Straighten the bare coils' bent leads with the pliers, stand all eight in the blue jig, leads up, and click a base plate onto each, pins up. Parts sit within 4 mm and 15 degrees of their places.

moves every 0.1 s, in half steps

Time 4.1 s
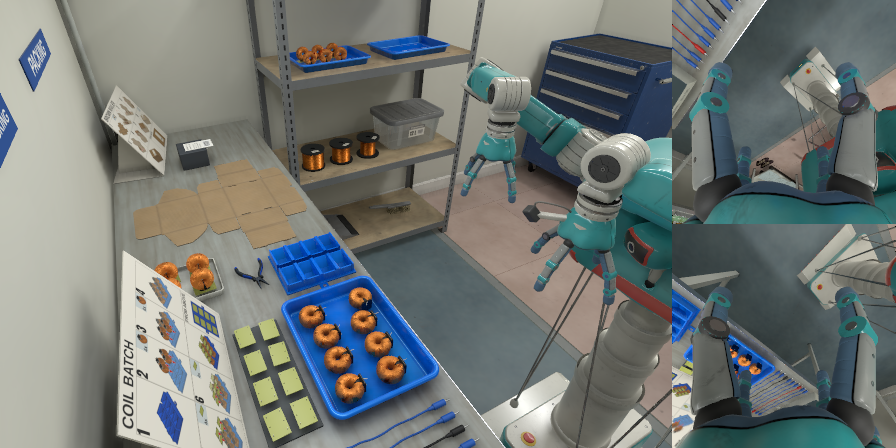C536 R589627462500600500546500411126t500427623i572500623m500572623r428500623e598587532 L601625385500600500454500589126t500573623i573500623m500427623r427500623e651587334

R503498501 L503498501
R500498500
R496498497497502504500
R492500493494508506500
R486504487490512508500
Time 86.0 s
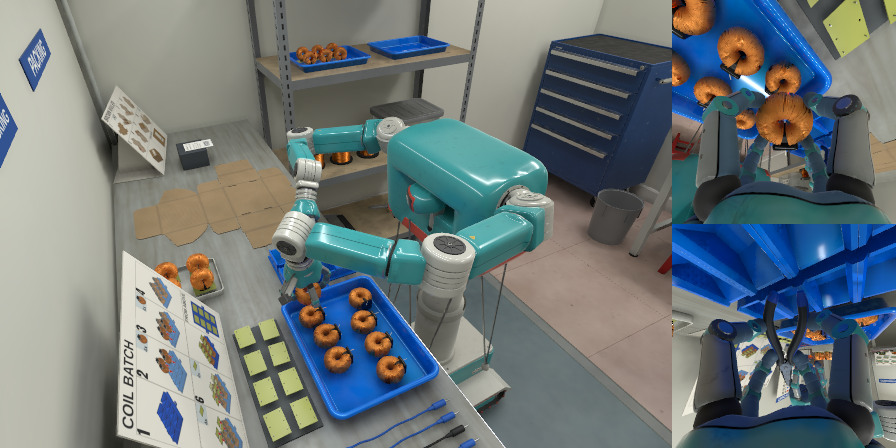C536 R475679473495570429563447443042t500467622i538500623m500522621r481500621e466652581 L482673420505597524408514464056t500536623i535500623m500466623r466500623e549627392

Rt499511496i477510493m490467476r535506470 L551510406487548509500i475509491m498519494r527508489
Rt499511496i477510493m490467476r535506470 L552512405486548508500i475509491m498519494r527508489
Rt499511496i477510493m490467476r535506470 L552510405486548508500i475509491m498519494r527508489
Rt499511497i477510493m490467476r535506471 L552510405489548509500i475509491m498519494r527508489
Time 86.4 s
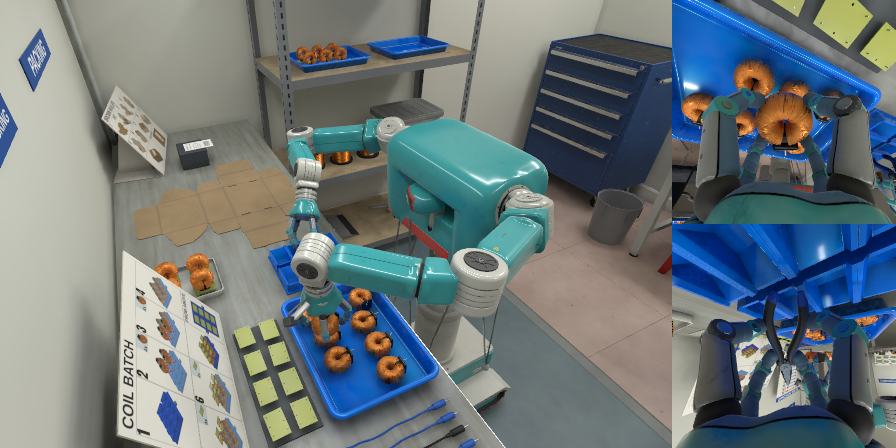C536 R475679472495570429563447443042t500467622i538500623m500522621r481500621e467651581 L493677399505599512400506497056t500536623i535500623m500466623r466500623e560628381

Rt499511497i477510493m490467476r535507471 L552510405487548509500i475509491m498520494r527508489
Rt499511497i477510493m490467476r535507471 L552512405487548509500i475509491m498520494r527508489
Rt499511496i477510493m490467476r535507470 L547522415489544509500i475509491m498520494r527508489
Rt499511496i477510493m490467476r535507470 L537542431489536506500i475509491m498520493r527508489
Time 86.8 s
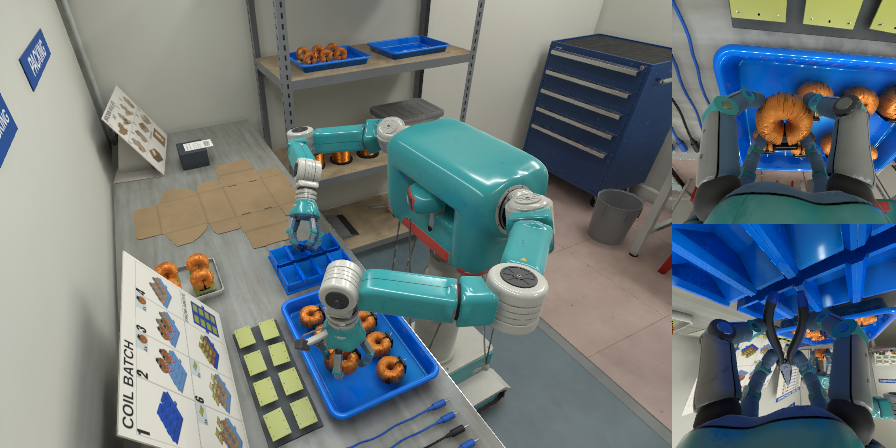C536 R475679472495571429563447443042t500467622i538500623m500522621r481500621e466651581 L503682379501600502405501530056t500535623i535500623m500466623r466500623e574629373

Rt499511496i477510492m490467476r535507470 L526558456493524504500i475509491m498520494r527508489
Rt499511496i477510492m490467476r535507470 L513560482i475509491m498520494r527508489
Rt499511497i477510493m490467476r535507470 L504548498i475509491m498520494r527508489
Rt499511497i477510493m490467476r535507470 L501530502i475509491m498520493r527508489
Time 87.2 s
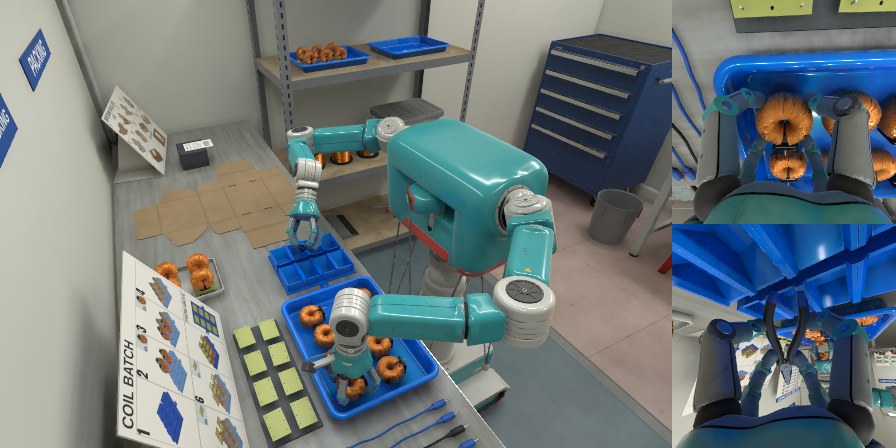C536 R475679472495571429563447443042t500467622i538500623m500522621r481500621e466651581 L505694375500600500407500537056t500535623i535500623m500466623r466500623e578634370

Rt499511497i477510493m490467476r535507470 L501516502i475509491m498520493r527508489
R503496501t499511496i477510493m490467476r535507470 Li475509491m498520493r527508489
Rt499511496i477510493m490467476r535507470 Li475509491m498520494r527508489
Rt499511496i477510493m490467476r535507470 Lt500481494i475509491m498520494r527508489
Rt499511497i477510493m490467476r535507470 Li475509491m498520493r528508489
Rt499511497i477511493m490467476r535507470 L503496501t500490498i487503497m499510498r515503496
Rt499511497i477511493m490467476r535507470 Lt500499500i499500500m500501500r501500500
Rt499511497i477511493m490467476r535507470 Lt500501500i501500500m500499500r499500500
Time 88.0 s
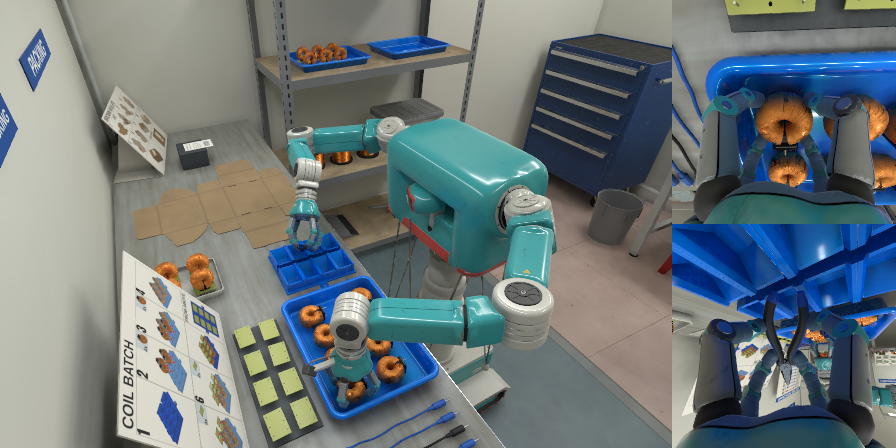C536 R475679472495571429563447443042t500467622i538500623m500522621r481500621e466651581 L505696375500600500407500537058t500537623i536500623m500465623r465500623e578636370

Rt499511497i477511493m490467476r535507470 Lt500502500i502500500m500497500r498500500
Rt499511497i477511493m490467476r535507470 Lt500503500i503500500m500496500r497500500
Rt499511497i477511493m490467476r535507470 L501498502t500503500i503500500r497500500
Rt499511497i477511493m490467476r535507470 Lm500497500r497500500
Rt499511496i477511493m490467476r535507470 Li502500500m500497500r497500500
Rt499511496i477511493m490467476r535507470
Rt499511497i477511493m490467476r535507470
Rt499511497i477511493m490467476r535507470 Lr499500500
Rt499511497i477511493m490467476r535507470
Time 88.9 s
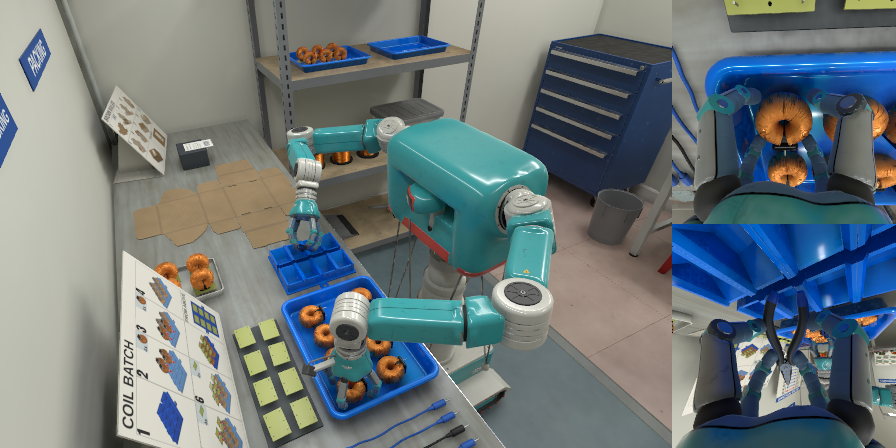C536 R475679472495571429563447443042t500467622i538500623m500522621r481500621e466651581 L505696375500600500407500537068t500541623i540500623m500459623r460500623e578636370

Rt499511497i477511493m490467476r535507470 L503484501
Rt499511497i477511493m490467476r535507470 L501462502
Rt499511497i477511493m490467476r535507470 L503438505
Rt499511497i477511493m490468476r535507470 L507422517
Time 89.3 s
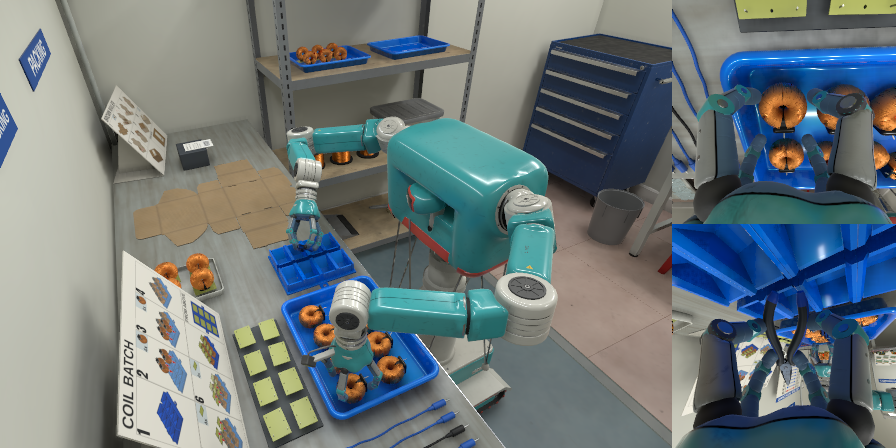C536 R475679472495571429563447443042t500467622i538500623m500522621r481500621e466651581 L505689376500600500407500537068t500541623i540500623m500459623r459500623e578633370

Rt499511496i478511493m490468476r535507470 L521432539
Rt499511496i478511493m490468476r535507470 L539460566500504500500
Rt499511497i478511493m490468476r535507470 L547482581500506500500
Rt499510497i477511493m490467476r535507470 L548494583500504500500e522484495
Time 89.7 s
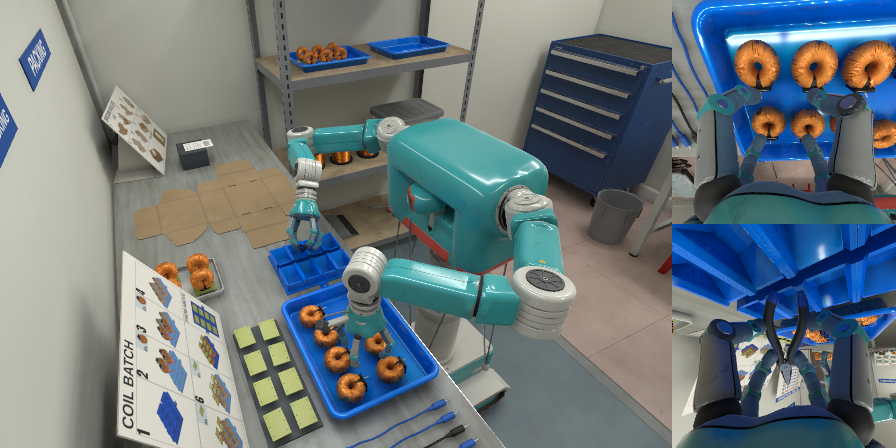C536 R475679472495571429563447443042t500467622i538500623m500522621r481500621e466651581 L513680390500600500408500539068t500541623i540500623m500459623r459500623e583628369

Rt499510497i477511493m490467476r535507470 L544496576500504500500
Rt499511497i477511493m490468476r535507470 L538496564
Rt499511497i477511493m490468476r535507470 L528494546
Rt499510497i477511493m490468476r535507470 L519496531502502499500
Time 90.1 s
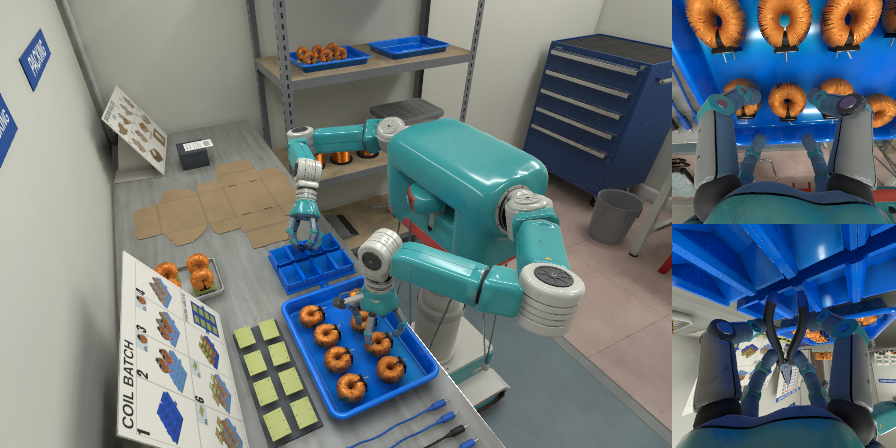C536 R475679472495571429563447443042t500467622i538500623m500522621r481500621e466651581 L520680402500600499409500541068t500541623i540500623m500459623r459500623e585625369

Rt499510497i478511493m490468476r535507470 L512496518
Rt499511497i478511494m490468477r535507470
Rt499511497i478511494m490468477r535507470
Rt499510497i478511494m490468477r535507470
Rt499510497i477511494m490468477r535507470
Rt499510497i477512494m490468477r535507470
Rt499510497i477512494m490468477r535507470
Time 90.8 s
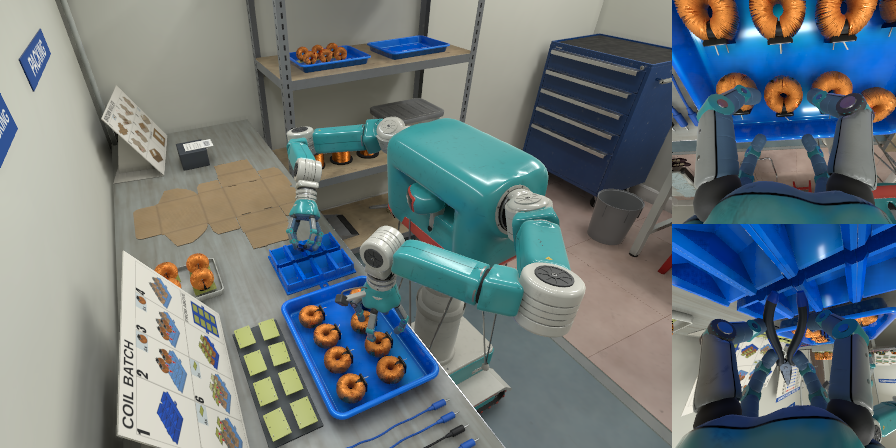C536 R475679472495571429563447443042t500467622i538500623m500522621r481500621e466651581 L521680403500600500409500541068t500541623i540500623m500459623r459500623e585625369

Rt499510497i477512493m490468476r535507470
Rt499510497i477512493m490468477r535507470
Rt499510497i477512493m490468477r535507470
Rt499510497i477512493m490468477r535507470
Rt499510497i477512493m490468477r535507470 L501510502
Rt499510497i477512493m490468477r535507470 L503534501500496500500
Rt499510497i477512493m490468477r535507470 L504554500
Rt499510497i477512493m490468477r535508470 L504562498498496501500
